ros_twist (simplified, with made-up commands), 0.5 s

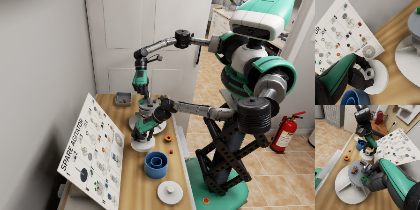R 521 -12 181, -21 5 -98, 22 98 0, 0, tips 16 36 124, 17 57 126, 6 45 65, -10 42 57, -22 41 52. L 540 216 87, 1 1 -100, -100 0 -1, 30, tips 14 -23 125, 24 -68 125, 6 -68 125, -10 -43 56, -22 -42 51. Base. Camera 570 923 751, -10 -83 -56, -99 8 6

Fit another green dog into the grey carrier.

right_twist: {linear: {x: 0.000, y: 0.002, z: -0.016}, angular: {x: 0.00, y: 0.00, z: 0.00}}
right_gripper: {position: 0.000}
right_thumb: {thumb_x: 0.000, thumb_y: 0.000, thumb_z: 0.000}
right_index: {index_x: 0.000, index_y: 0.000, index_z: 0.000}
right_middle: {middle_x: 0.000, middle_y: 0.000, middle_z: 0.000}
right_ring: {ring_x: 0.000, ring_y: 0.000, ring_z: 0.000}
right_little: {little_x: 0.000, little_y: 0.000, little_z: 0.000}
left_twist: {linear: {x: 0.000, y: 0.000, z: 0.000}, angular: {x: 0.00, y: 0.00, z: 0.00}}
left_gripper: {position: 0.016}
left_thumb: {thumb_x: 0.000, thumb_y: 0.000, thumb_z: 0.000}
left_index: {index_x: 0.000, index_y: 0.000, index_z: 0.000}
left_middle: {middle_x: 0.000, middle_y: 0.000, middle_z: 0.000}
left_ring: {ring_x: 0.000, ring_y: 0.000, ring_z: 0.000}
left_little: {little_x: 0.000, little_y: 0.000, little_z: 0.000}
cmd_vel: {linear: {x: 0.000, y: 0.000}, angular: {z: 0.000}}
